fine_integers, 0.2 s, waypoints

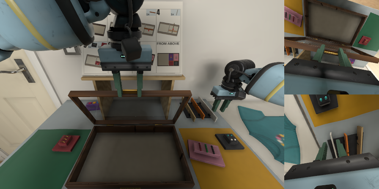R 643 -384 79, 0 1 -100, 2 100 1, 30. L 493 35 268, 7 0 -100, -1 100 0, 44. Base. Head 0 32. Camera 236 0 420, 85 0 -53, 0 -100 0
64264,-38408,7855,351,31392,94,3003,49309,3535,26797,-84,30745,14,4398,0,0,0,4,5601

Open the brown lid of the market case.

64299,-38398,7825,350,31399,100,3003,53327,3639,27427,-199,30444,10,2978,-2,-20,0,-12,5611
